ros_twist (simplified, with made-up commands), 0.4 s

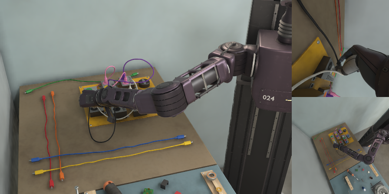R 117 -666 49, -75 -22 -62, 26 -96 3, 2, tips 12 29 104, 13 49 105, 5 38 53, -8 35 47, -18 35 43. Base. Camera 1180 -175 829, -81 -21 -55, -24 97 -1

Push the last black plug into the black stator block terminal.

twist: {linear: {x: 0.001, y: 0.000, z: 0.006}, angular: {x: 0.01, y: -0.02, z: -0.02}}
gripper: {position: 0.000}
thumb: {thumb_x: 0.000, thumb_y: 0.000, thumb_z: 0.000}
index: {index_x: 0.000, index_y: 0.000, index_z: 0.000}
middle: {middle_x: 0.000, middle_y: 0.000, middle_z: 0.000}
ring: {ring_x: -0.001, ring_y: 0.003, ring_z: -0.001}
little: {little_x: 0.000, little_y: 0.000, little_z: 0.000}
cmd_vel: {linear: {x: 0.000, y: 0.000}, angular: {z: 0.000}}
